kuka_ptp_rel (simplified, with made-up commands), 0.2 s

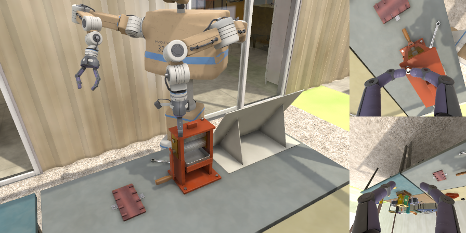R joints 128 64 -122 137 -65 -16 53, 400 -334 337, 53 7 -84, -24 97 -7, 54, tips 0 -35 146, 0 35 146. L joints 103 11 -116 58 -76 23 166, 496 217 267, 0 -1 -100, -87 -48 0, 7, tips 0 13 130, 0 -11 130. Torso joints 637. Base. Camera 1208 592 788, -76 -42 -49, -46 89 -5

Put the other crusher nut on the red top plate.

R: GRIP(54.2)
L: PTP_REL {A1 -0.33, A2 0.11, A3 0.10, A4 0.16, A5 0.20, A6 -0.35, A7 0.12}
L: GRIP(0.0)
